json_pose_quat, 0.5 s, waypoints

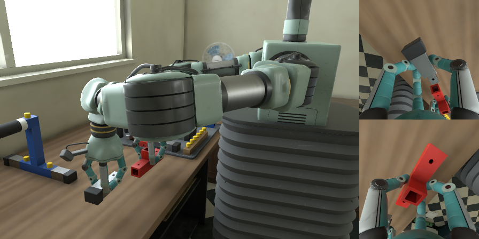R 421 132 876, 2 -1 -100, -98 18 -2, 21, tips 0 -30 146, 6 11 140, -6 11 140. L 467 333 893, 5 -2 -100, 99 -10 5, 21, tips 0 30 146, 6 -11 141, -7 -11 141. Base. Camera 132 866 1280, 24 -92 -32, -96 -26 2
{"right": {"position": [0.421, 0.132, 0.876], "rotation": [0.007, -0.642, 0.767, -0.010], "gripper": 0.021, "thumb": [0.000, -0.030, 0.146], "index": [0.006, 0.011, 0.140], "middle": [-0.006, 0.011, 0.140]}, "left": {"position": [0.467, 0.333, 0.893], "rotation": [0.023, 0.742, 0.670, 0.011], "gripper": 0.021, "thumb": [0.000, 0.030, 0.146], "index": [0.006, -0.011, 0.141], "middle": [-0.007, -0.011, 0.141]}, "base": [0.000, 0.000, 0.000]}

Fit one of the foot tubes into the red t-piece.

{"right": {"position": [0.421, 0.138, 0.823], "rotation": [0.011, -0.632, 0.775, -0.012], "gripper": 0.006, "thumb": [0.000, 0.004, 0.128], "index": [-0.013, -0.008, 0.122], "middle": [0.013, -0.008, 0.122]}, "left": {"position": [0.469, 0.365, 0.893], "rotation": [0.023, 0.773, 0.633, 0.015], "gripper": 0.007, "thumb": [0.000, -0.002, 0.131], "index": [-0.009, 0.005, 0.127], "middle": [0.008, 0.005, 0.127]}}
